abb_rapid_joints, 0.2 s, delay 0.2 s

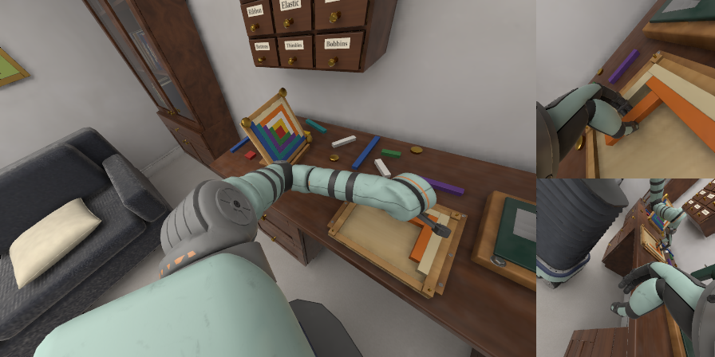R joints 9 87 -3 108 145 -85 -52, 399 -368 77, -1 0 -100, 1 100 0, 26, tips 13 20 104, 20 59 105, 6 59 105. L joints 47 45 -41 119 62 -122 120, 526 184 23, 1 -1 -100, -94 -35 -1, 16, tips 12 -25 104, 19 -53 105, 6 -54 106. Torso joints 167. Base. Head 63 41. Camera 164 74 521, 17 67 -72, 86 -45 -21
T_ROB_R: MoveAbsJ [8.8,87.3,-3.0,108.3,145.3,-85.3,-52.0], vmax, fine, tool0;
T_ROB_R: g_MoveTo 25.6;
T_ROB_R: Set_thumb [12.7,20.5,104.2];
T_ROB_R: Set_index [20.4,58.9,105.2];
T_ROB_R: Set_middle [5.7,58.5,105.1];
T_ROB_L: MoveAbsJ [47.1,45.5,-41.4,119.0,62.0,-121.7,119.8], vmax, fine, tool0;
T_ROB_L: g_MoveTo 15.8;
T_ROB_L: Set_thumb [12.3,-25.2,104.1];
T_ROB_L: Set_index [19.4,-53.4,105.3];
T_ROB_L: Set_middle [5.8,-53.8,105.5];
Set_torso [167.2];
Set_base [0.0,0.0,0.0];
Set_head [63.0,41.4];

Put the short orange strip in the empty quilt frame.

T_ROB_R: MoveAbsJ [8.8,87.3,-3.0,108.2,145.3,-85.3,-51.9], vmax, fine, tool0;
T_ROB_R: Set_thumb [12.4,20.7,104.3];
T_ROB_R: Set_index [20.3,57.8,105.2];
T_ROB_R: Set_middle [5.6,57.7,105.1];
T_ROB_L: g_MoveTo 24.7;
T_ROB_L: Set_thumb [12.2,-21.5,104.2];
T_ROB_L: Set_index [19.4,-57.2,105.4];
T_ROB_L: Set_middle [5.8,-58.4,105.7];
